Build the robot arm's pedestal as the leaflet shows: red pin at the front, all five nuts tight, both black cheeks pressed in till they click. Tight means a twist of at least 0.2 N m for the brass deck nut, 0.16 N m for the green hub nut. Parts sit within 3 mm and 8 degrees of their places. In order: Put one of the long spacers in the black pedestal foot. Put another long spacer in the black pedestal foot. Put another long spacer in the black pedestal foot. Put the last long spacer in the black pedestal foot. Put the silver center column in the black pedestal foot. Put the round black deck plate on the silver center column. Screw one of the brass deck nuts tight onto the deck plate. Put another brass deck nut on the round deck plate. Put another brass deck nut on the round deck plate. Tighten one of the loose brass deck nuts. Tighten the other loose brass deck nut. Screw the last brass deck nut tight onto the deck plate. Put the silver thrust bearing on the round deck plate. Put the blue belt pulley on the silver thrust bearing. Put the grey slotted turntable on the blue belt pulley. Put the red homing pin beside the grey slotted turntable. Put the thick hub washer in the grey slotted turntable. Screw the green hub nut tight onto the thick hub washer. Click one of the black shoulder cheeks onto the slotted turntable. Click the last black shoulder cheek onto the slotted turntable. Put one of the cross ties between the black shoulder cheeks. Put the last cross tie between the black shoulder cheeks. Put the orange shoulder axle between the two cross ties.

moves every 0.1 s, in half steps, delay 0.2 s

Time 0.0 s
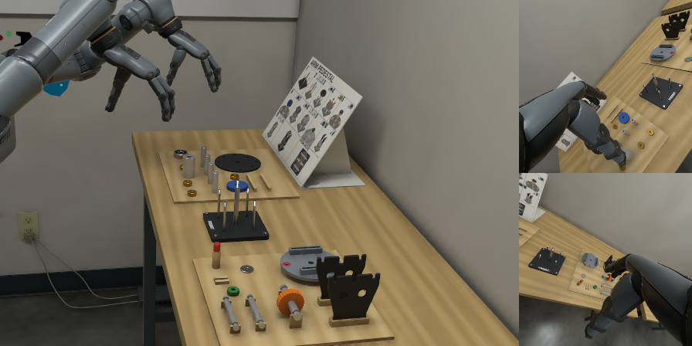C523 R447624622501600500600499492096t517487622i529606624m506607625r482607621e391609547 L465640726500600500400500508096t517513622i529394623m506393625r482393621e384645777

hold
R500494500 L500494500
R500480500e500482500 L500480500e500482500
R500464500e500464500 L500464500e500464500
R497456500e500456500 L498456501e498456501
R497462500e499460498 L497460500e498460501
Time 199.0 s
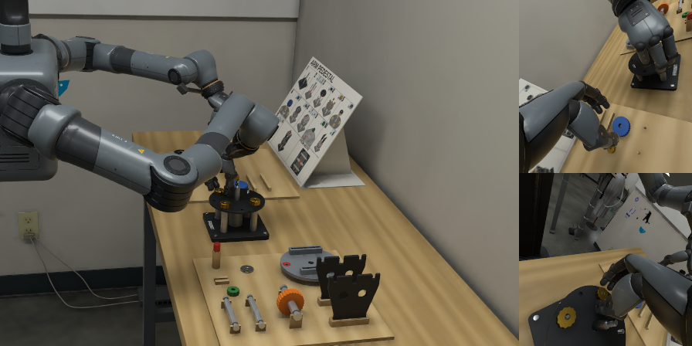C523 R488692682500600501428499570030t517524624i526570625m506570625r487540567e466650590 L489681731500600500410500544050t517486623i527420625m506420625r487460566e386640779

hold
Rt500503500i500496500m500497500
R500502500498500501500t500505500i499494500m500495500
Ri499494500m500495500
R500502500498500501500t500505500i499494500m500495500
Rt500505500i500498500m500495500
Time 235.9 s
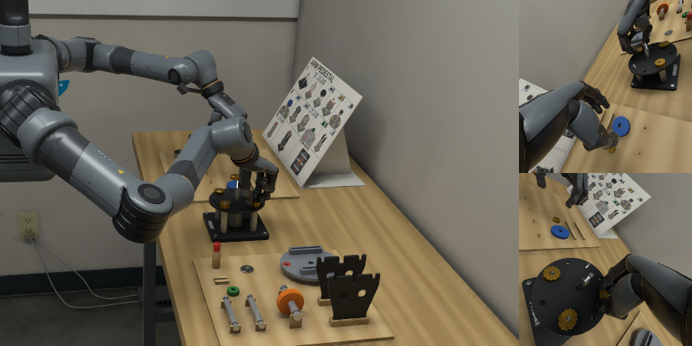C523 R509692670501600501569498572014t515528623i524557624m506560625r486543556e456656569 L489682731500600500410500544050t517486623i527420625m506420625r487460566e386640779

R500500497498526501500
R500500497498526501500
R500500497500520500500
R501500494500514500500
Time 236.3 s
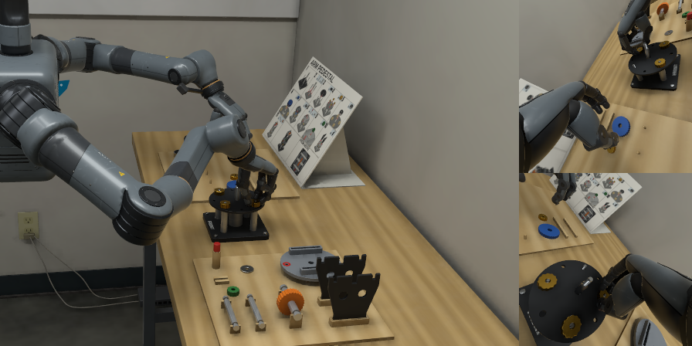C523 R509692670501600501580499560015t516528623i524557624m506560625r486543556e456658571 L489682731500600500410500544050t517486623i527420625m506420625r487460566e386640779

R502500493500510500500t501523491i499489495m500481490
R502500493500510500500t498521492
R502500493500510500500
R501500492498510501500
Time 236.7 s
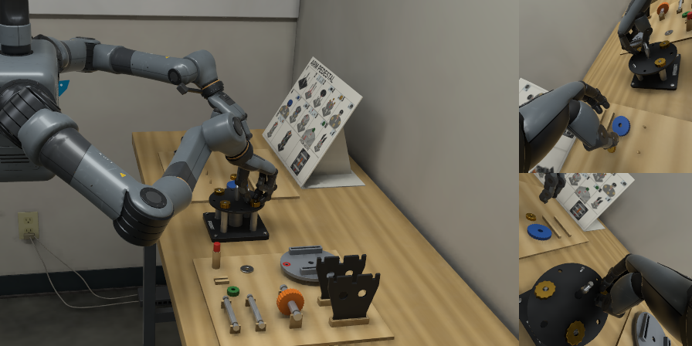C523 R509692671501600501584498554009t523532622i524555624m506560625r486543556e456659572 L489682732500600500410500544050t517486623i527420625m506420625r487460566e386640779

R501500492497516500500
R501502492497524500500t498521492m500480489
R502502490500526500500
R502502490500526500500
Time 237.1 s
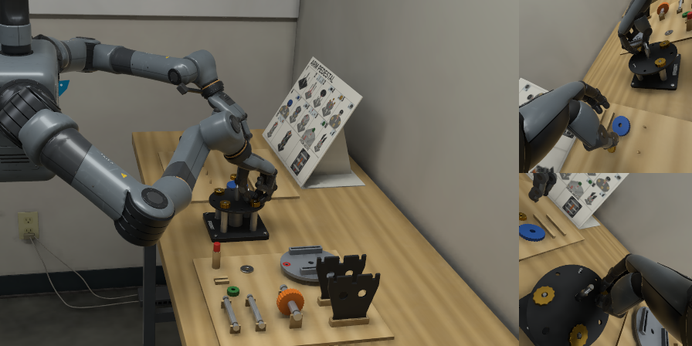C523 R509692671501600501590498544009t521532622i524554623m506561625r486543556e456660574 L489682732500600500410500544050t517486623i527420625m506420625r487460566e386640779

R502502490498526501500t499521492i499492497m500479489
R502502490498526501500
R503502487497526500500i500495498m500478488
R503504487497526500500t500523491i499493498m500474487
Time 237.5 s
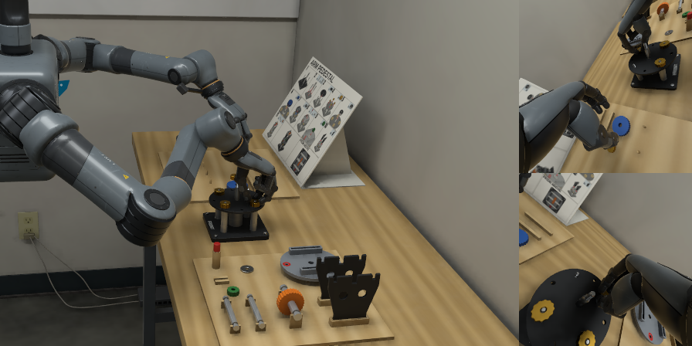C523 R509692671501600501596498527007t519533622i524551622m506562625r486543556e457662578 L489682732500600500410500544050t517486623i527420625m506420625r487460566e386640779

R501506486497526500500t501521492i499490496m500479491e503502516
R500506487498526501500e503502516 L501498494
R500506487498520501500
R500508487498514501500t503524490i499490496m500476489
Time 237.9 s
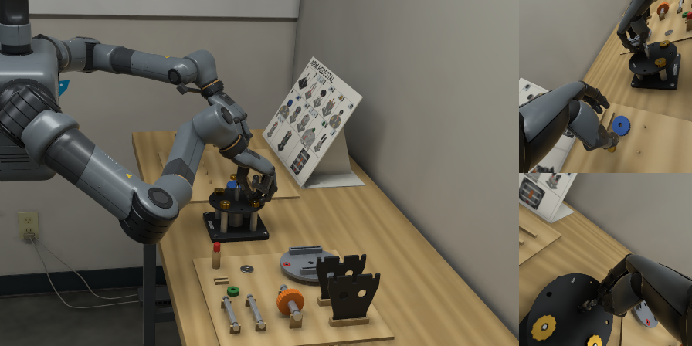C523 R509691671502600501599498510003t518536621i524548622m506562626r486543556e457663582 L489682732500600500410500544050t517486623i527420625m506420625r487460566e386640779

R499508486497512500500
R500508487497510500500 L500498497
R500508487497510503500
R499508486497510503500
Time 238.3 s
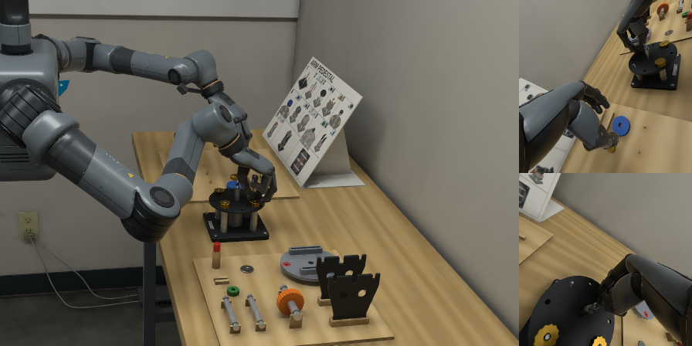C523 R510691671503600501600497502003t517536622i524547622m506562627r486543556e458664584 L489682732500600500410500544050t517486623i527420625m506420625r487460566e386640779

R499508486498510501500
R499508486498512501500
R499508486498512501500t505525490i499493497m500475488
R499508486497510503500
